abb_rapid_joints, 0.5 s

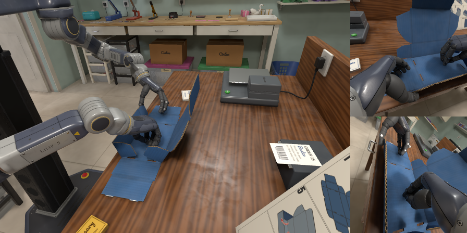R joints 44 48 -83 96 63 -55 -20, 475 -24 16, 8 14 -99, 46 87 16, 0, tips 14 48 121, 22 50 125, 5 50 124, -13 51 122, -27 53 109. L joints 89 55 -108 113 64 -38 38, 431 152 35, 0 -64 -77, -100 -1 0, 66, tips 15 -7 124, 21 -87 125, 4 -88 126, -12 -88 121, -28 -90 109. Torso joints 481. Base. Camera 707 -504 448, -22 81 -54, 97 23 -4
T_ROB_R: MoveAbsJ [44.5,47.9,-82.7,96.4,62.8,-55.3,-20.2], vmax, fine, tool0;
T_ROB_R: g_MoveTo 0.0;
T_ROB_R: Set_thumb [13.5,48.2,121.1];
T_ROB_R: Set_index [21.9,49.8,125.4];
T_ROB_R: Set_middle [4.6,49.8,124.4];
T_ROB_R: Set_ring [-12.7,51.0,121.8];
T_ROB_R: Set_little [-27.0,52.5,109.0];
T_ROB_L: MoveAbsJ [89.0,55.3,-108.4,113.4,63.9,-38.1,38.4], vmax, fine, tool0;
T_ROB_L: g_MoveTo 65.8;
T_ROB_L: Set_thumb [14.9,-6.6,124.5];
T_ROB_L: Set_index [21.4,-87.1,125.3];
T_ROB_L: Set_middle [3.9,-87.8,125.5];
T_ROB_L: Set_ring [-12.4,-88.0,121.3];
T_ROB_L: Set_little [-27.7,-89.9,108.9];
Set_torso [480.7];
Set_base [0.0,0.0,0.0];

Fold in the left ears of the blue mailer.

T_ROB_R: MoveAbsJ [44.4,47.2,-83.8,95.2,62.2,-55.3,-20.8], vmax, fine, tool0;
T_ROB_R: Set_thumb [14.4,43.9,122.2];
T_ROB_R: Set_index [22.2,49.1,125.8];
T_ROB_R: Set_middle [3.2,50.0,125.3];
T_ROB_R: Set_ring [-12.7,51.7,121.8];
T_ROB_R: Set_little [-27.1,53.1,109.0];
T_ROB_L: MoveAbsJ [75.6,53.5,-100.6,105.8,60.6,-39.3,43.6], vmax, fine, tool0;
T_ROB_L: g_MoveTo 65.5;
T_ROB_L: Set_thumb [15.0,-6.5,124.5];
T_ROB_L: Set_index [21.4,-87.4,125.3];
T_ROB_L: Set_middle [3.8,-87.8,125.5];
T_ROB_L: Set_ring [-12.4,-87.8,121.3];
T_ROB_L: Set_little [-27.7,-90.7,108.9];
Set_base [0.1,0.0,0.0];
